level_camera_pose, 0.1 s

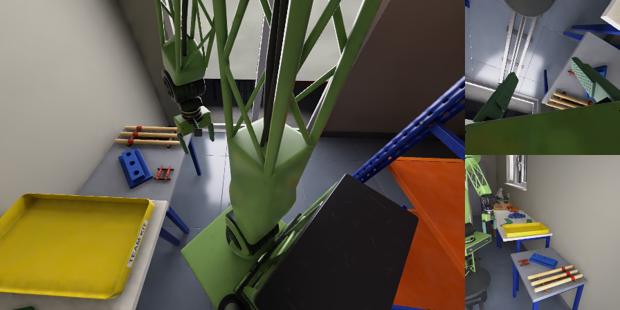R -131 446 418, 0 100 0, -81 0 -58, 104. Base. Head -43 51. Camera 809, 0 78 63, 100 0 0
R467612354500600500419500442104 B500500500 E500500

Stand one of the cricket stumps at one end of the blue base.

R467613354
